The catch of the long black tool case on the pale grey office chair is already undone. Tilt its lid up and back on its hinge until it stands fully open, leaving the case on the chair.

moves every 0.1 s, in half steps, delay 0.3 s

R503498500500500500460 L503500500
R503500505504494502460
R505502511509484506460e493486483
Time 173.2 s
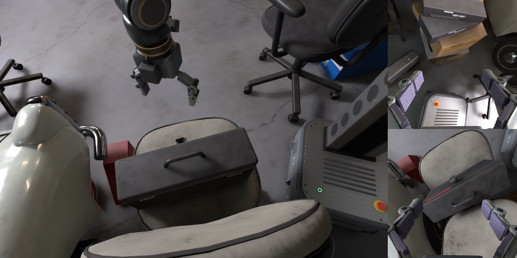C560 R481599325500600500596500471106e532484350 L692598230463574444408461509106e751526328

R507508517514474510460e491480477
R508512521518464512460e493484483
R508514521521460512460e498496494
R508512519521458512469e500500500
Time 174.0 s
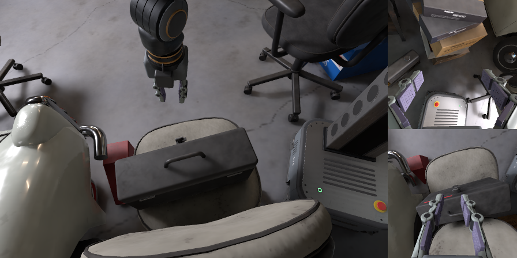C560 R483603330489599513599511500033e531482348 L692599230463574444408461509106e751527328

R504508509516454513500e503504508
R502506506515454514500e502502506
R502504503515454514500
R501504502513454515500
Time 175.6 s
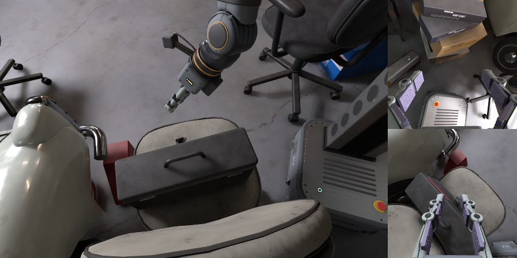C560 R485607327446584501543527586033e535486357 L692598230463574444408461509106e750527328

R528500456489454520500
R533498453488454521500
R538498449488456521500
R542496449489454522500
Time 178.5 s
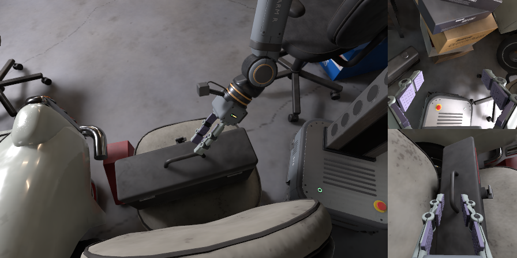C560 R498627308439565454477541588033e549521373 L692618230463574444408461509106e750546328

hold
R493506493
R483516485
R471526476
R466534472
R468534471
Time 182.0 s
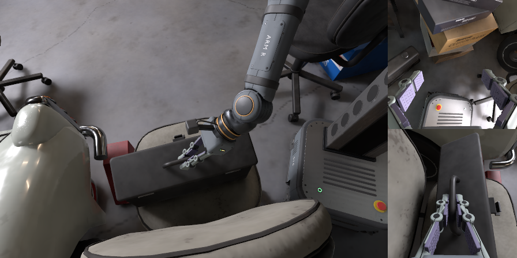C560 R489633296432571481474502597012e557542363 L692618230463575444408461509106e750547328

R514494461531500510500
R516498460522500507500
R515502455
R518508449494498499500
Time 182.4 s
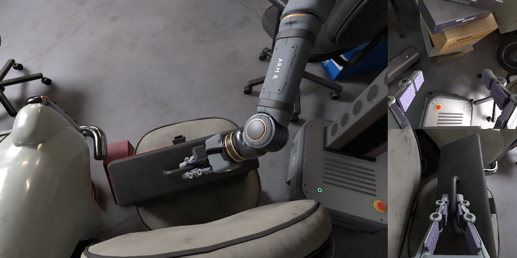C560 R491631290428569496475478594022e563552355 L693618230463574444408461509106e750546328

R518514441479500495500
R518520441468500493500
R516524445464500491500
R514524456469498490500
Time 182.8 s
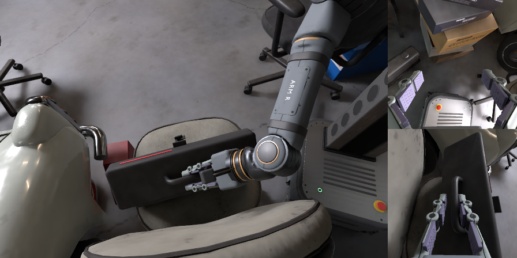C560 R493632283427568500475473593022e567557348 L693619230463574444408461509106e750547328

R512518465473498492500
R511504478477500494500
R511488485477500494500
R512472489473500492500
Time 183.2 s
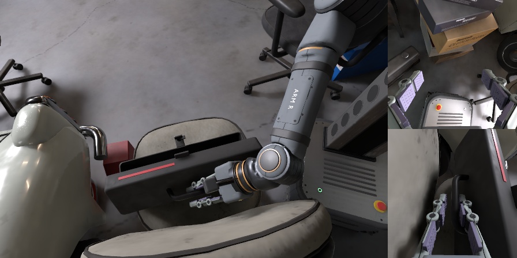C560 R496636274430570488474491596022e568559346 L693619230463574444408461509106e750547328

R515460490467498491500
R518454490467498491500
R521450492467500491500
R524448496473500492500
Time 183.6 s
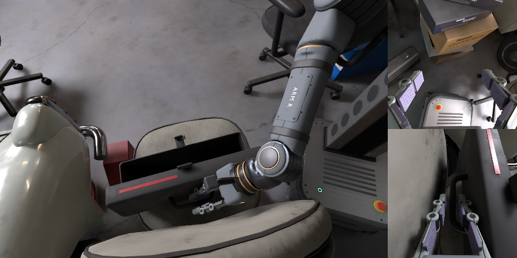C560 R497634271432570478474505596022e567556350 L693619230463574444408461509106e750547328

R526446502479500495500
R526446513486500498500
R525446529
R525444551495502503500
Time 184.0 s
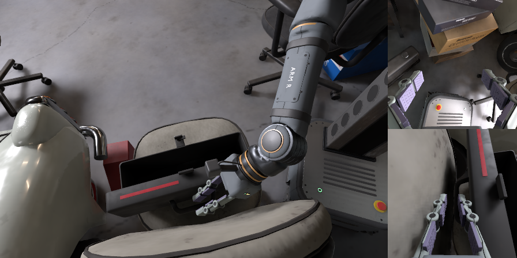C560 R500627270436569466475522594022e562550358 L693619230463574444408461509106e750547328

R526442569499502508540
R533444582501502512540
R540450592506502515540
R551462598511502519540
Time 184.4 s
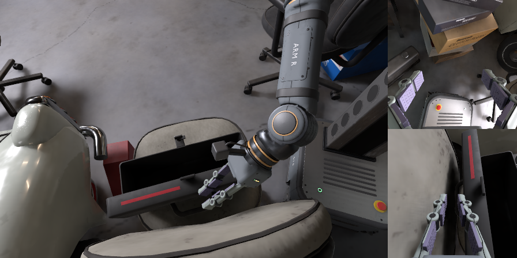C560 R504618275435567463475527593022e554537366 L693619230463574444408461509106e750547328

R560474604514504524540
R562484600515504526540
R558490591515504526540
R545492571514504520539
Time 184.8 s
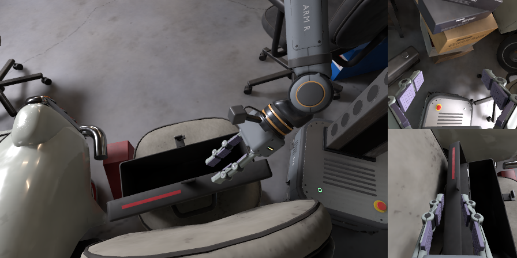C560 R511611290430562466474522594046e546520370 L692619230463574444408461509106e750547328

R531496549510504515500
R517498527
hold
hold
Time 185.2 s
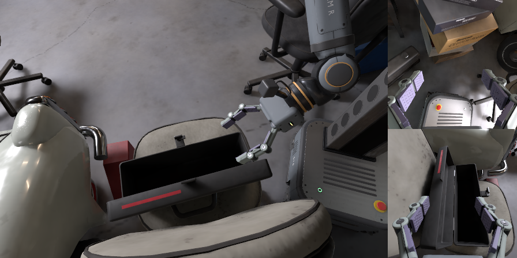C560 R519609303422556472473511596101e556523379 L693618231463574444408461509106e750547328

R501498502501500502500
hold
hold
hold
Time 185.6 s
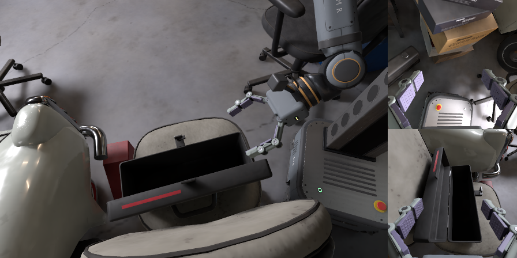C560 R521609306420554473474509596106e558524380 L693618230463574444408461509106e750547328

hold
hold
hold
hold
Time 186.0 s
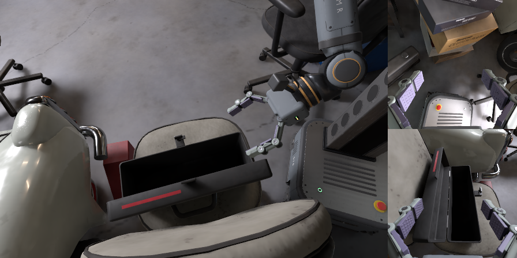C560 R521609306420554474474508596106e559524381 L693618230463574444408461509106e750547328

hold
hold
hold
hold
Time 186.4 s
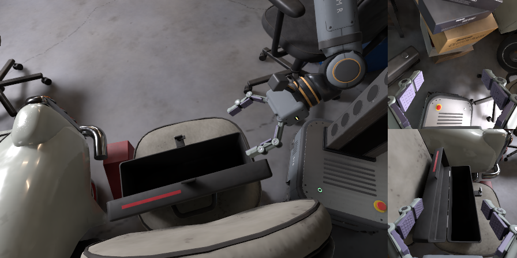C560 R521609306420554474474508596106e559524381 L693618230463574444408461509106e750547328

hold
hold
hold
hold
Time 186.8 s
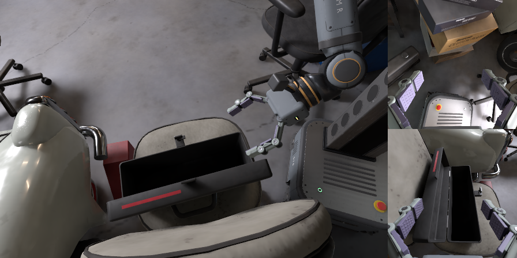C560 R521609306420554474474508596106e559524381 L693618230463574444408461509106e750547328

done
